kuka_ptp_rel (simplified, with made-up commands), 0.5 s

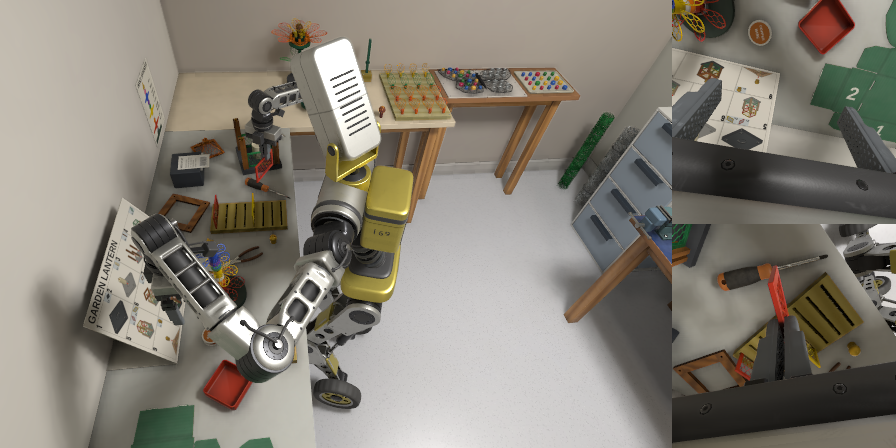R joints 90 65 -81 120 95 -97 -24, 372 -256 998, 0 2 -100, -98 19 0, 4. L joints 143 79 -113 107 -71 115 -130, 335 396 1139, 0 0 -100, -33 94 0, 110. Torso joints 409. Base. Camera -47 785 1925, 9 -65 -76, -98 -20 5

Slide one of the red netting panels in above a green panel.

R: PTP_REL {A1 5.69, A2 4.15, A3 0.56, A4 -10.89, A5 2.34, A6 -4.61, A7 6.43}
R: GRIP(0.2)
L: PTP_REL {A1 0.01, A2 -0.02, A3 0.01, A4 -0.05, A5 0.01, A6 0.02, A7 -0.03}
